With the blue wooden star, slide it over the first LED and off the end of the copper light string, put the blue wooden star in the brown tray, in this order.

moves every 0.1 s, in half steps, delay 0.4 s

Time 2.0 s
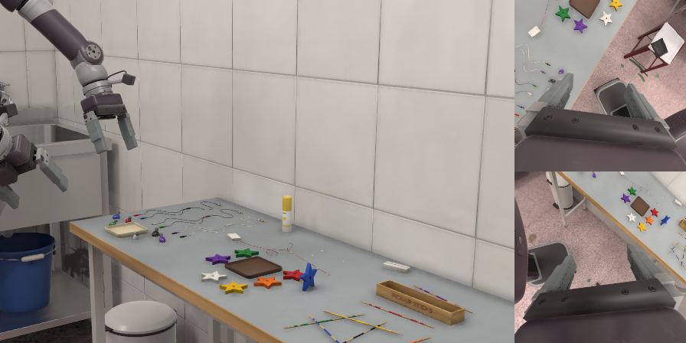C512 R400580585535573558593465488094e349482577 L421575676534590473449494414094e348480677

hold
B503498502
B510494507
R503500499 L503500499 B519489513
B528483520
B537478526
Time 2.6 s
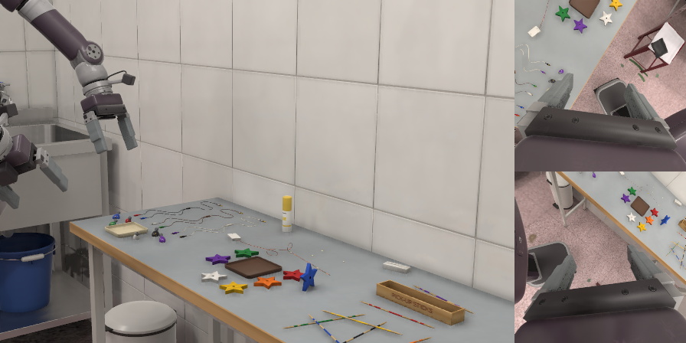C512 R400580585535573558593465488094e350482577 L421575676535590473449494414094e349480677

B544474530
B549471534
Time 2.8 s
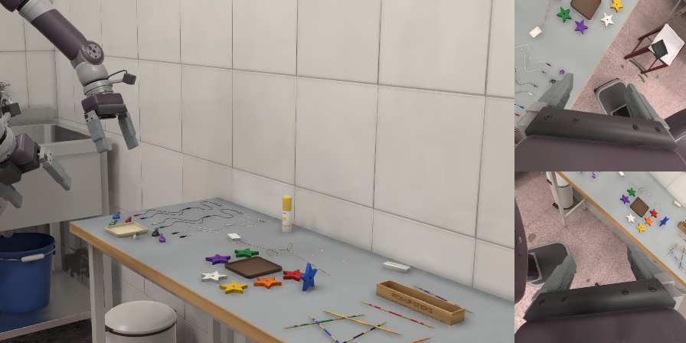C512 R404580585534573559593465490094e355482575 L423574676535590474451494413094e352480676

B553469537
B555468538
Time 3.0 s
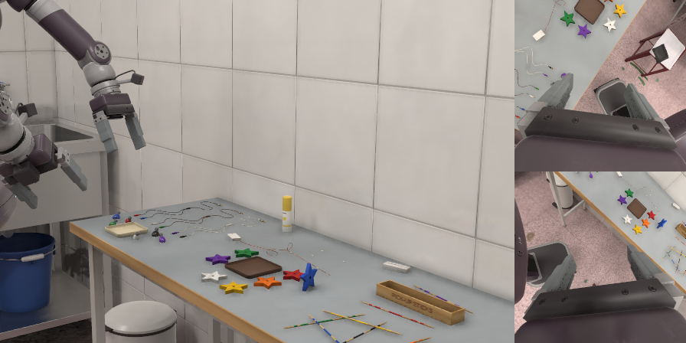C512 R415580584532573560593465493094e365482572 L430575676536590475454494411094e358480672

B556468538
B555469538
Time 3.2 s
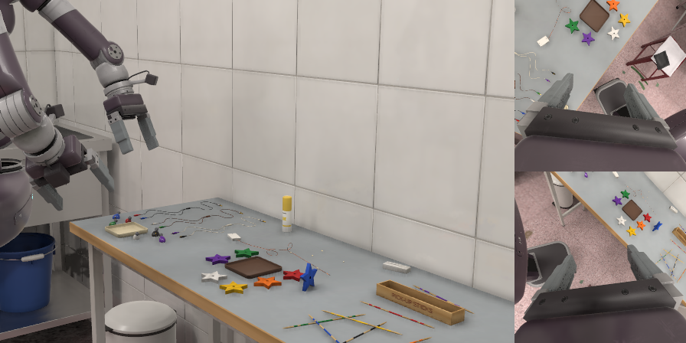C512 R429580583528573562594465498094e379482569 L439575675537590477459494409094e367480668

B552470536
B546473532
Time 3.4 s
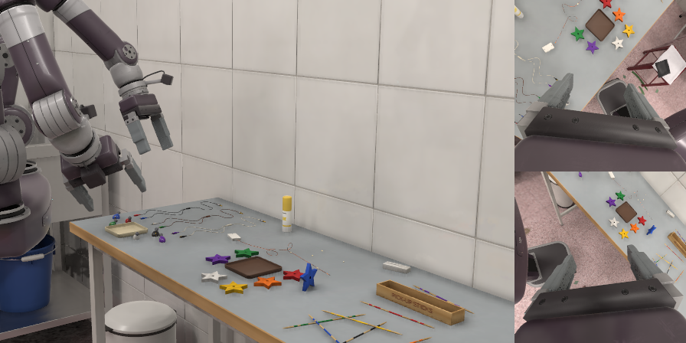C512 R444580583525573564594465504094e395482566 L449575675539590479465494407094e377480665

B540477528
B533481523
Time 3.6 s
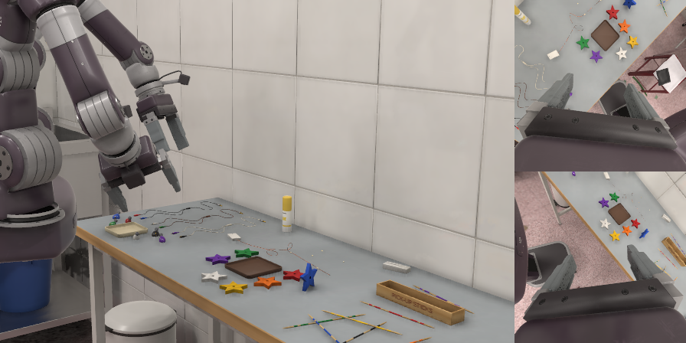C512 R459580584521573565593466509094e412482564 L459575677540590482470494405094e388480662

B524485517
B514491510
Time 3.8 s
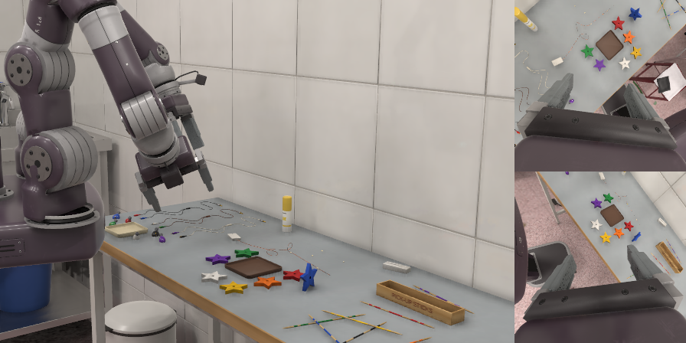C512 R473581585517573566593466514094e426482563 L468575678540590484475494403094e397480659

hold
hold
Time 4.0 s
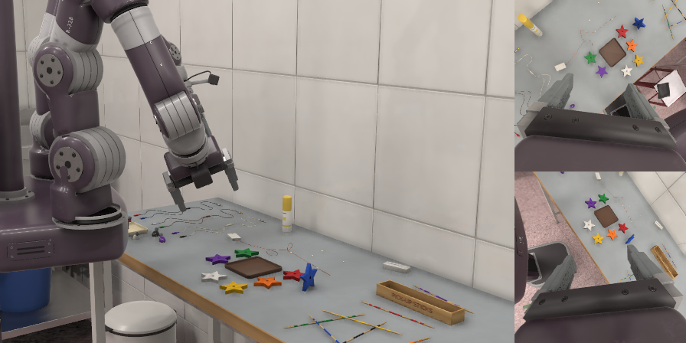C512 R482581587515573567592466518094e436482563 L474575679541590485479494403094e403480658

hold
hold
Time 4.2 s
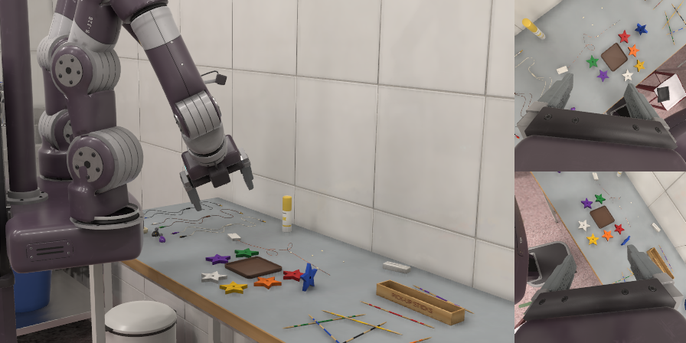C512 R487581588513573567592466519094e441482563 L477575680541590486480494402094e406480657

hold
hold
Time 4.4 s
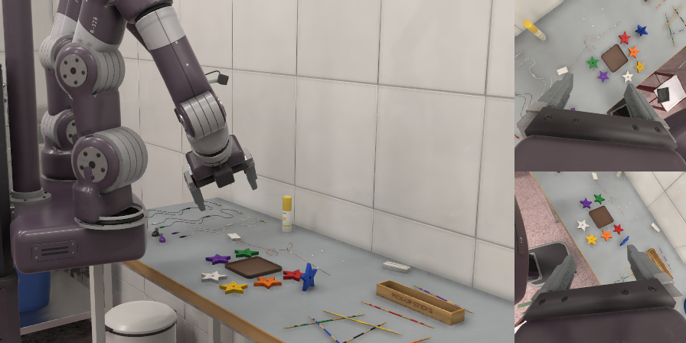C512 R486580588514573567592465519094e441481563 L476575680541590486480494402094e406480657

hold
hold
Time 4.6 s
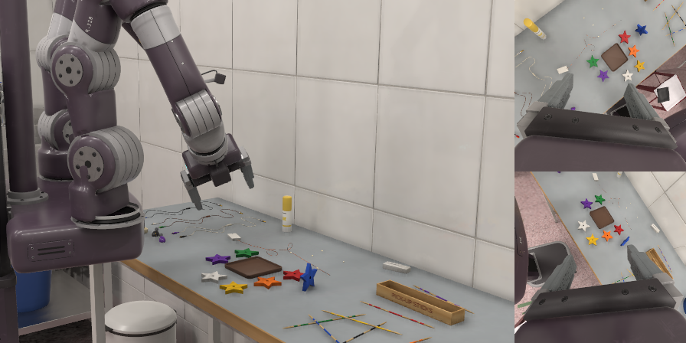C512 R485580588514573567592465519094e441482563 L475575680542590486480494402094e407480658

R504502501501502504500 L503502500500502500500
R514508503503504511500 L508508500499504501500
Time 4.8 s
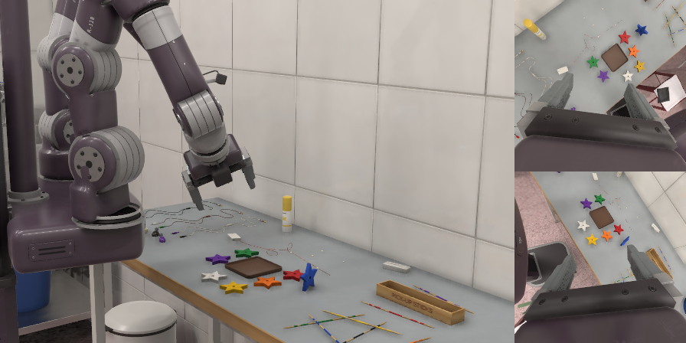C512 R486580588514573567592466519094e441482563 L476575680541590486480494402094e407480658

R527516504504508521500 L518516498496506501500
R537522505504512527500 L527522498494510503500
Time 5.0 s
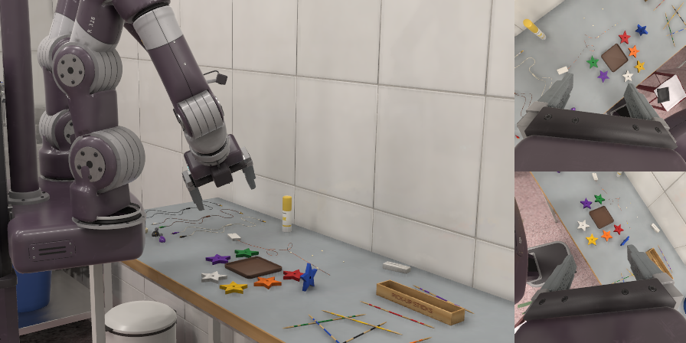C512 R486580588514573567592465519094e441482563 L476575680541590486480494402094e407480658

R544526507504516530500 L530526501494512503500
R545526508504520530500 L530526501494512500500
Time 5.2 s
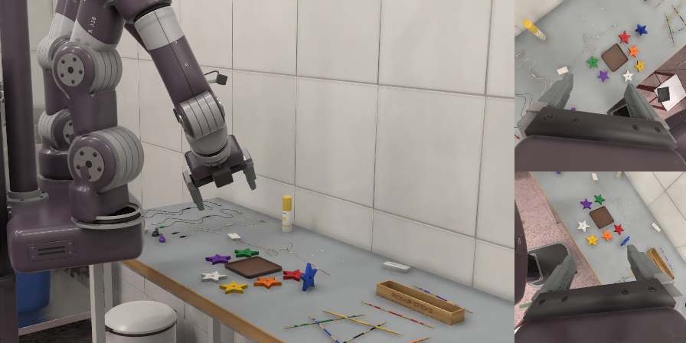C512 R487581588511573567593469518094e444482562 L476576680541590485479493402094e408480659

R542526508503522528500 L528526500496510499500
R542526508503522528496 L527526498496510499497
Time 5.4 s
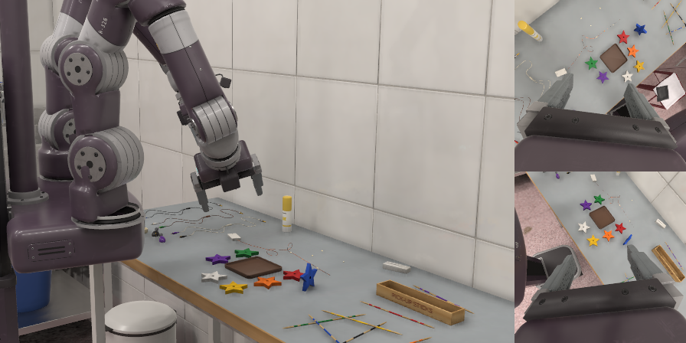C512 R491584589507573568597479513094e452483560 L480578680539590481475491404094e413482661

R541526507502522530500 L528526497496512499500
R541526507500524528495 L530526498496512499496
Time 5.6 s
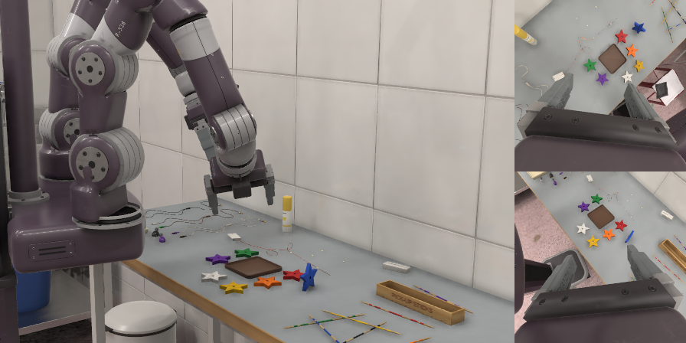C512 R497587590502572569599491506094e461486558 L483581680537590478471488405094e418483665

R540524508500526525500 L528526500494510497500
R537524508500526525496 L527526498496510496494
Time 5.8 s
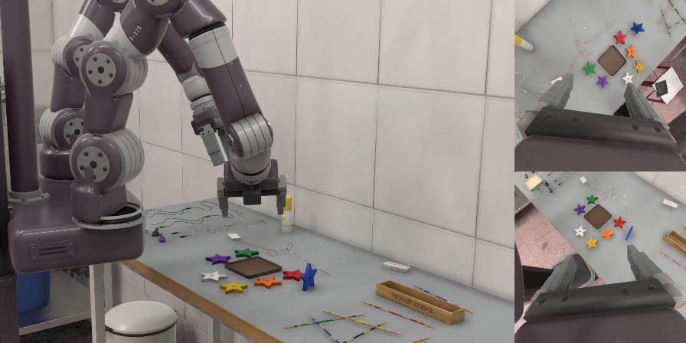C512 R501590591500572570600503498093e468489558 L486585680536590475467487406091e423486667

R534524508499526527500 L525526497496512496500
R534522508499526527495 L525526497496512496493
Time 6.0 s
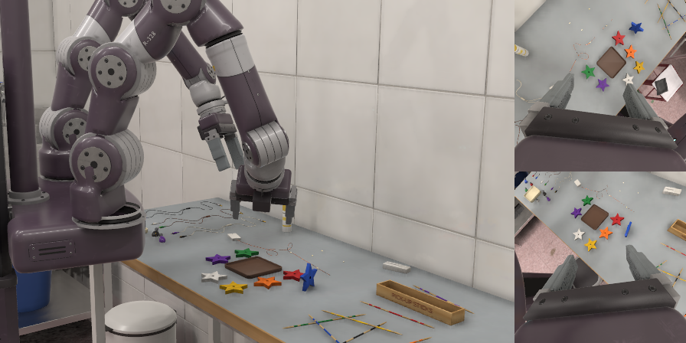C512 R506593592497572570598514489088e474492557 L490588680535589471463485408087e427488670

R533522510499526524500 L528526497497512494500
R531522511499526524496 L528526497496512493492
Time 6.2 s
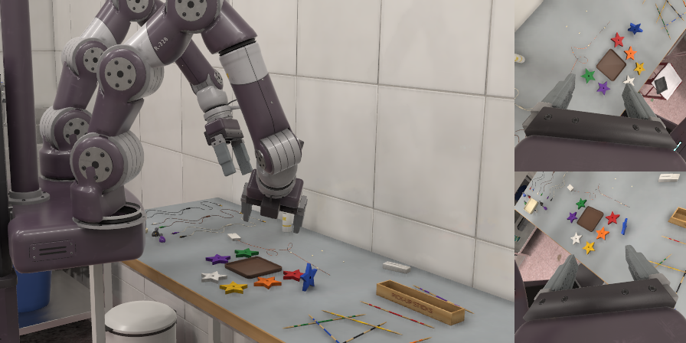C512 R510596593497571570595525480084e479495557 L493591680535588468459484410081e431491672

R528520511497526525500 L527526496496510493500
R526520508497526525496 L525526497496510493492
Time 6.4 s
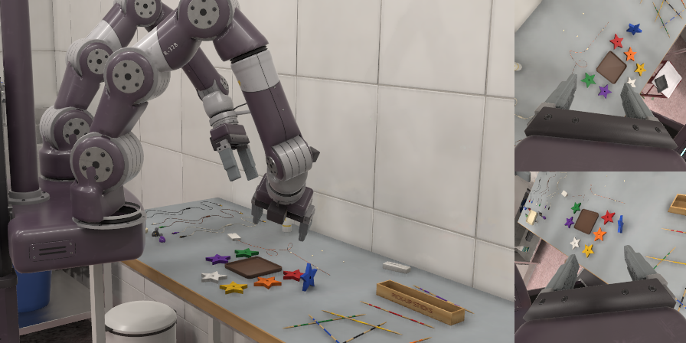C512 R514599594495571570589535471079e484497558 L497594679534587465454483413074e436494675

R523520508499526524500 L525526497497512492500
R523518511500526525495 L527528496497512492492
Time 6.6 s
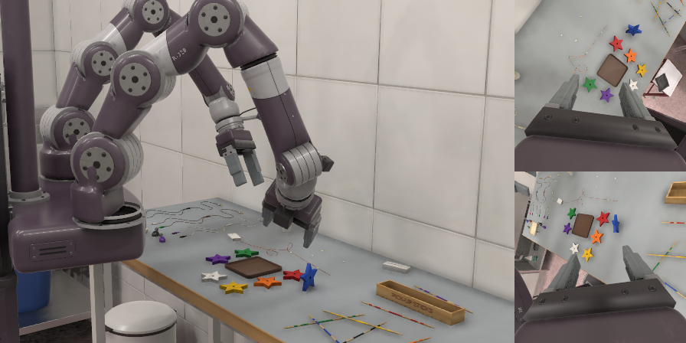C512 R518602595495571570582543462075e487500558 L500597679534586462449483416066e439497677

R523518511499526527500 L525528494497510492500
R518518510497526525497 L524526496496510490493
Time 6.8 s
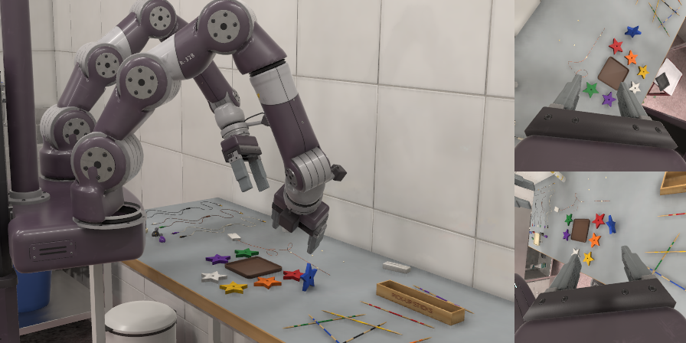C512 R521604596495571570573551454071e490503559 L503601678534585459446482418058e443501678

R517518511499526524500 L524524496496510490500
R516518513499526524497 L523522494499510490493
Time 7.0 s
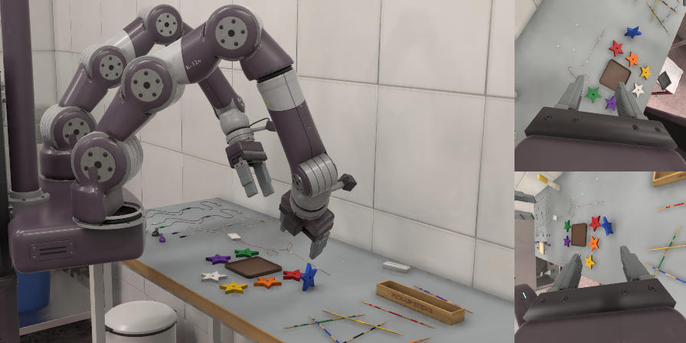C512 R524607597494571570562558447066e493505559 L507604678535583456441483421050e446504680

R514516511497526525500 L521522493497510489500
R511514511497524525500 L518524493497510489496
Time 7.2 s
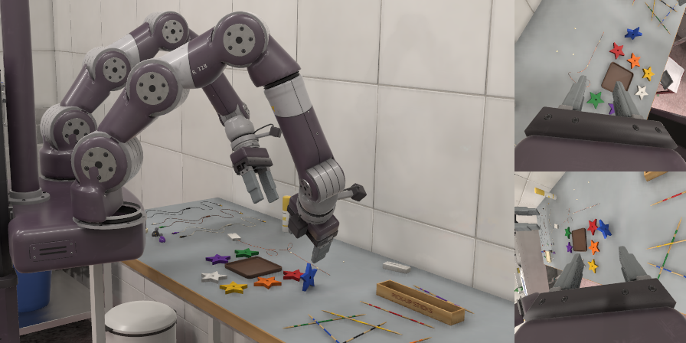C512 R526609598494571570550563441063e496508560 L510607677535581454437484424043e449508681

R509516511497524525500 L517524494497510489500
R507514513497526525497 L517522491497510489500
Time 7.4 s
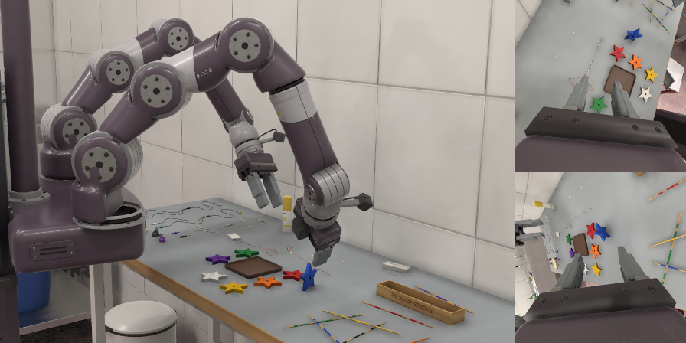C512 R528611600494571570537567436060e498510561 L512610677536580451434485427036e452512682

R507514513499526527500 L517520491497508489500
R506514511499524527500 L517520491497508489500
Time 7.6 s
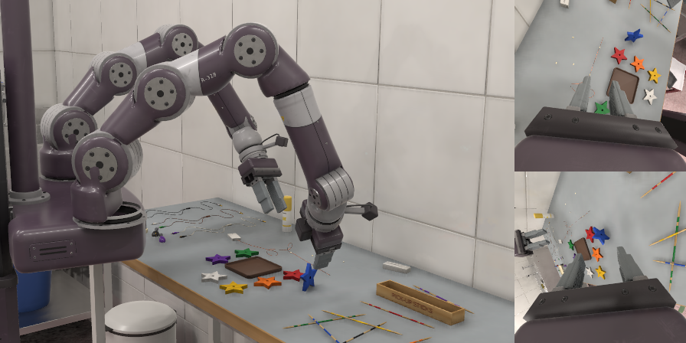C512 R530613601493571570524570432060e499512561 L515613676537578449430487430032e454515683

R504512513497524525500 L514520491497508489500
R502512513497524525500 L513520490498508487497
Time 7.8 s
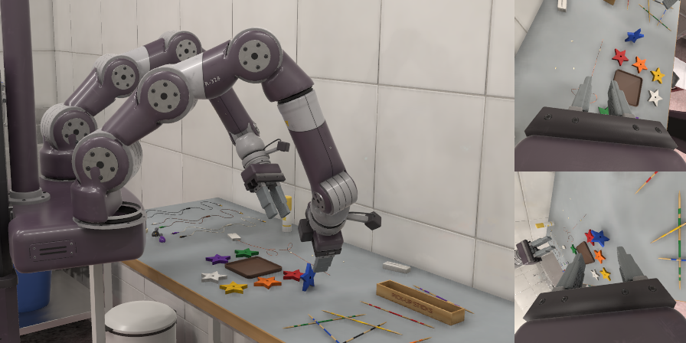C512 R531615603493571570510570430057e501514562 L517616675538575446427489433032e456519684

R499512513497524525500 L511518491498508487497
R499512513497524525500 L510518490498508487500
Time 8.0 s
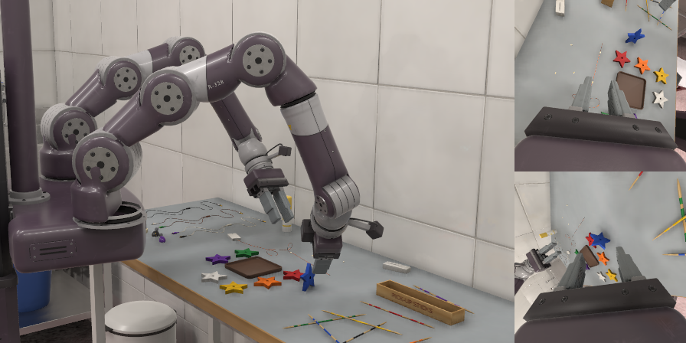C512 R532617604492570571495570429057e502516563 L519618674539573444424491436032e458522685

R499510513497522525500 L508518489499508490500
R496510513497518523500 L508518489499506493500
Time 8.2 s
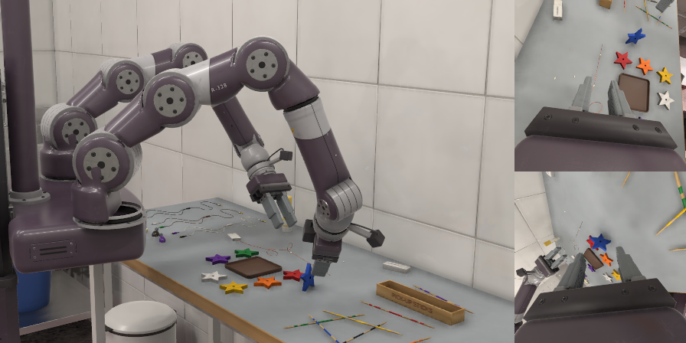C512 R533619605491570571481568429057e503517564 L521621673540571442422494438030e459525685

R493510513499510513500 L506514491499504496500
R492508511500502506500 L503508494
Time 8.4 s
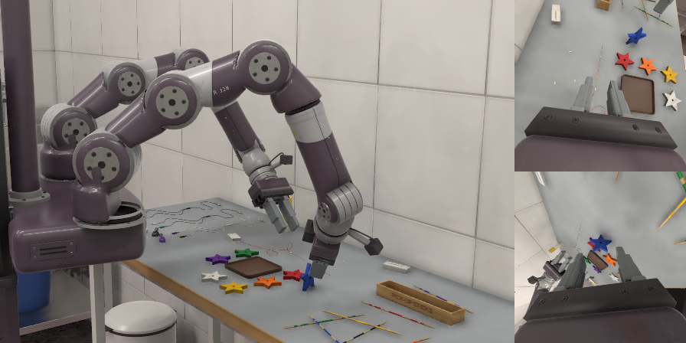C512 R533620607490570571468565431057e504519565 L522623672542569440419498441029e460528686

R493504507500500503500
hold
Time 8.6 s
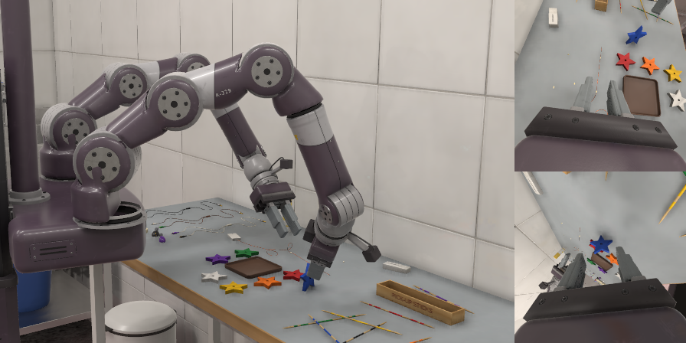C512 R532622608489570571457561433057e505520566 L523625670542567439418499443029e461531686

hold
hold
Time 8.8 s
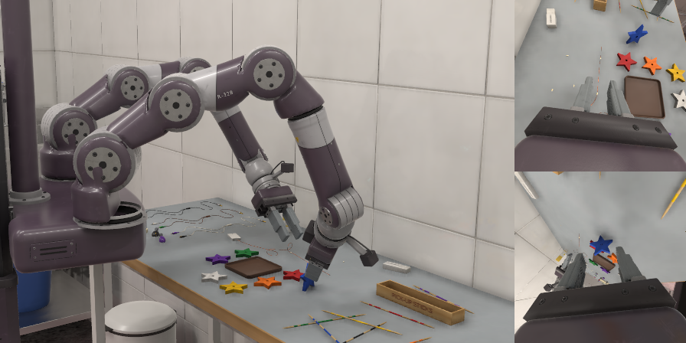C512 R532623610488570571455560434057e506521567 L524627670541567438417500444029e462533686

hold
R497496500 L497498500
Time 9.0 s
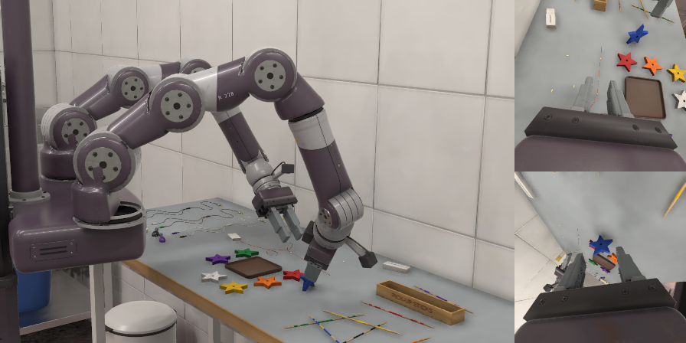C512 R532623610488570571454559434057e506521567 L524627670542567438417500444029e462533686

L496496499
hold
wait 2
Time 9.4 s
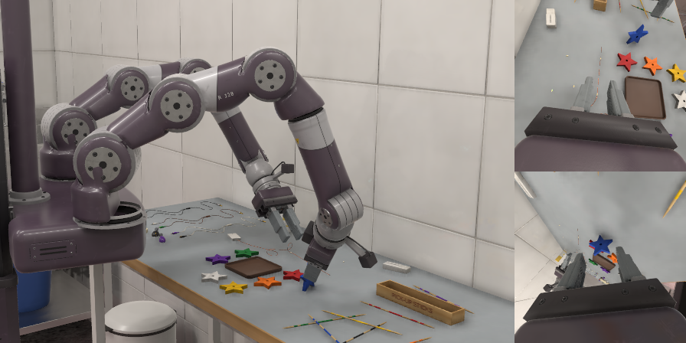C512 R532623610488570571454559434057e506521567 L524627670542567438417500444029e462533686

R496506507 L503508494
R492514517499500501494 L507520487500498500494
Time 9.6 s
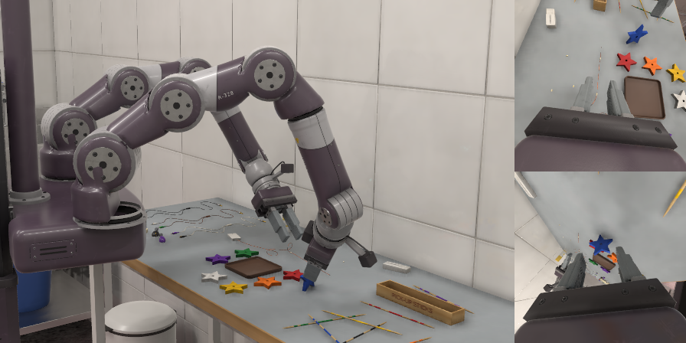C512 R532623610488570571454559434057e506521567 L524626670542567438417500444029e462532686

R487522527 L511530480500494500500
R486526534499502499495 L514538477501494499494
R486524531 L513536479501496499500
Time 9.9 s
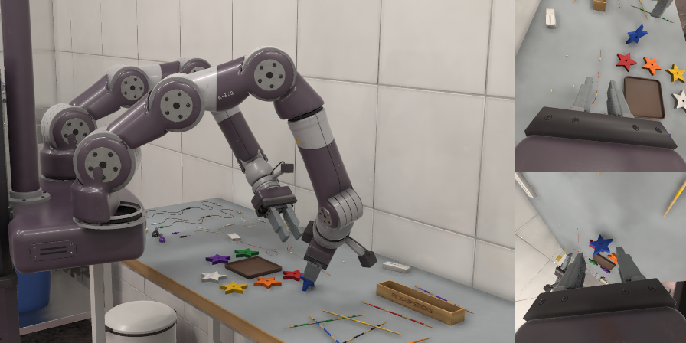C512 R531623610488570571454559434057e506522568 L524627669542567438417500444029e462533685

R486520526 L510530484500498500496
R487512518500500500500 L507520487
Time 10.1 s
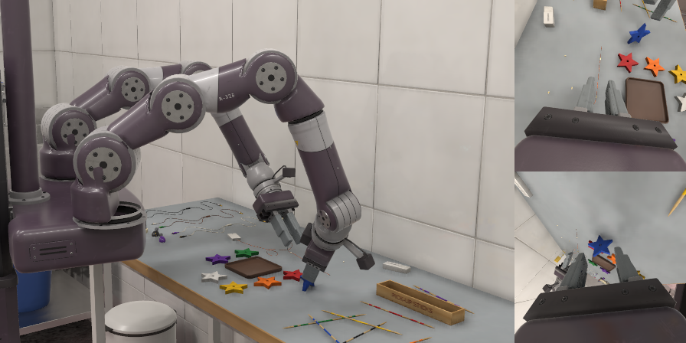C512 R530626613487570570454558433051e506523570 L526631667543567439418499442023e464536684

R493506510 L503510491
R496502504 L500506494
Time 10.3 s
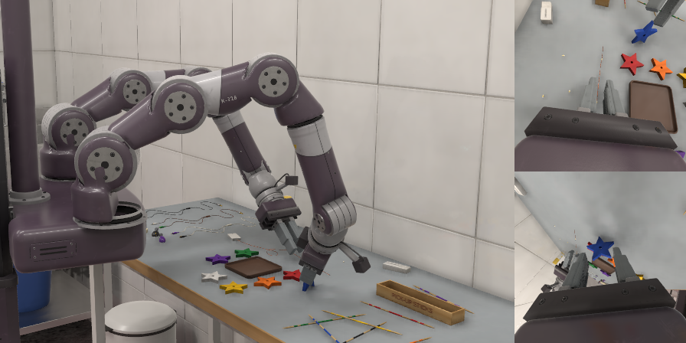C512 R529629617488570570454558433046e507525573 L527635664544567440419500441017e465539683

hold
hold
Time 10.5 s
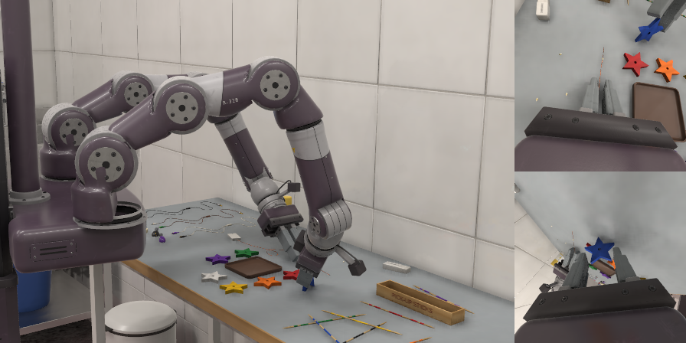C512 R528631619488570570454558433046e507526574 L528637663544567440419500441012e466542682

R500498500500500500494 L499506496500500500496
R500498500
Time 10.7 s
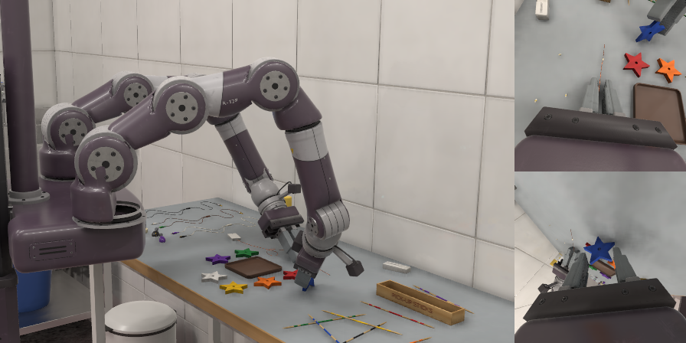C512 R527631620488571570454558433046e507527575 L528637663544567440419500441013e467542682

R500498500500500500494 L499506496500500500497
hold
R499500499500500500494 L501506496500500500497
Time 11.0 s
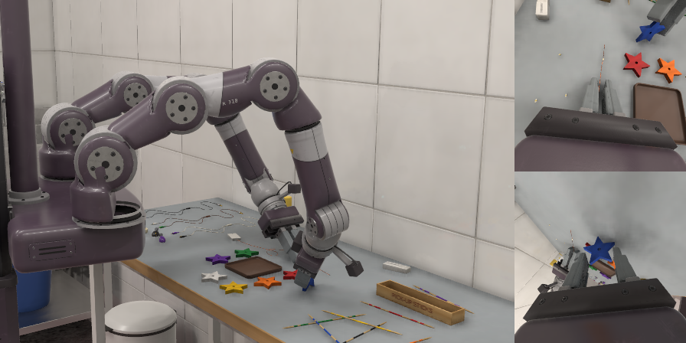C512 R527631620488571570454558433046e507527575 L528637663544567440419500441013e466542682

hold
R499498499
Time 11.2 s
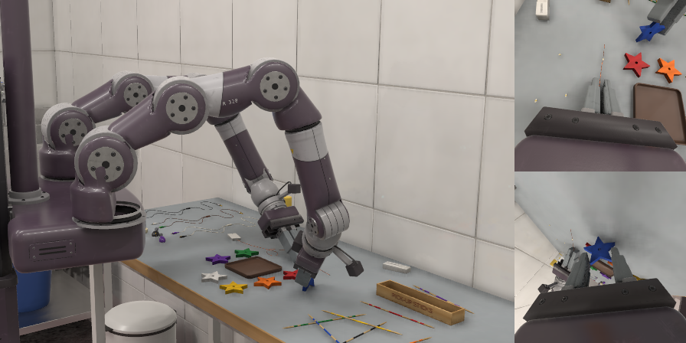C512 R527631620488571570454558433038e507527575 L528637663544567440419500441005e466542682

R500494500 L500502497
R500486500500502500500 L500498497
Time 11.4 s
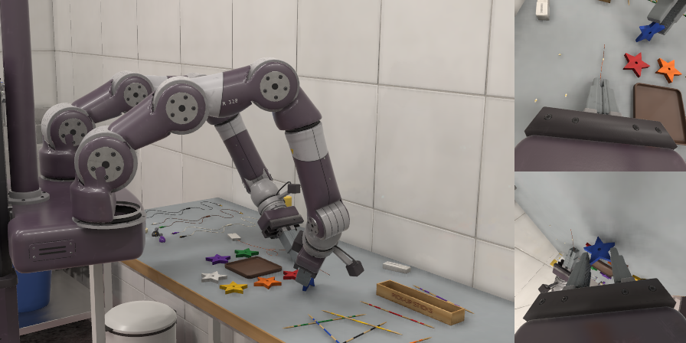C512 R527631620488571570454558433037e507527575 L528637663544567440419500441000e466542682

R501474501500510500500 L499488499
R504466504501518499500 L497478500500500500500
